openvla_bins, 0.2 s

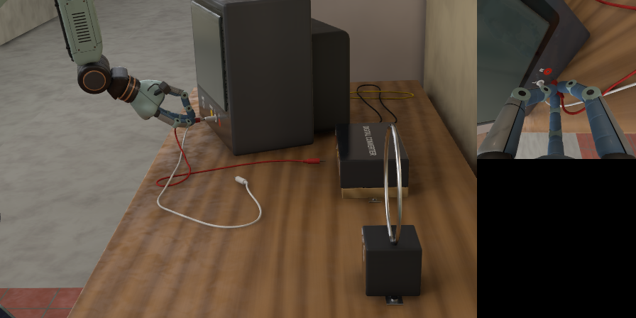R -118 -98 1672, 81 37 46, -46 88 11, 4, tips 0 -7 144, 11 3 145, -11 3 145. Base. Camera 569, -6 -93 -35

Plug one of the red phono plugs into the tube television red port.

138 132 138 129 128 126 0 128 128 128 128 128 128 128 128 128 128 128 128
